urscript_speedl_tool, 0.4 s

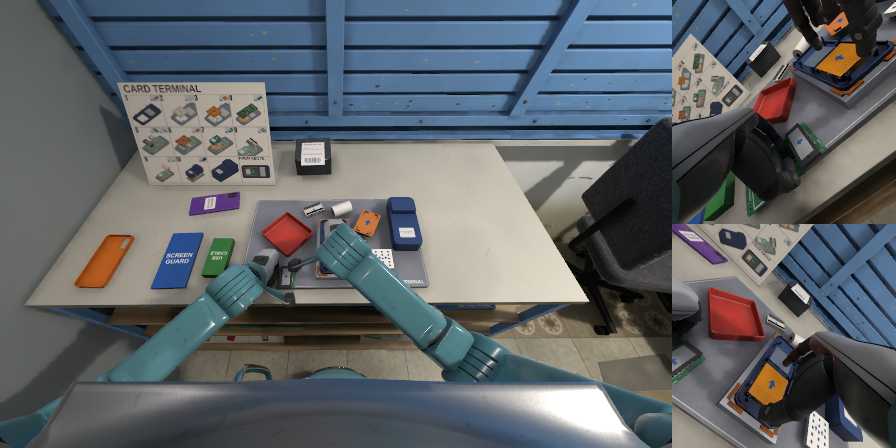R -5 534 299, 0 100 1, -1 -1 100, 46, tips 15 5 124, 15 88 125, 7 43 74. L -155 589 253, -1 100 1, 2 1 -100, 6, tips 17 -31 107, 18 -60 108, 6 -45 63. Base. Head 0 54. Camera 599, 0 81 58, 100 0 0

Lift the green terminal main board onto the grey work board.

speedl(in_tool([0.000, 0.000, 0.000, 0.00, 0.00, 0.00]), a=5) # right
rq_move(140) # right
set_thumb([0.000, 0.005, 0.000]) # right
set_index([0.000, -0.008, 0.000]) # right
set_middle([0.000, 0.000, 0.000]) # right
speedl(in_tool([0.000, 0.000, 0.000, 0.00, 0.00, 0.00]), a=5) # left
rq_move(255) # left
set_thumb([0.000, 0.000, 0.000]) # left
set_index([0.000, 0.000, 0.000]) # left
set_middle([0.000, 0.000, 0.000]) # left
set_base([0.000, 0.000, 0.000])
set_head([0.00, 0.00])
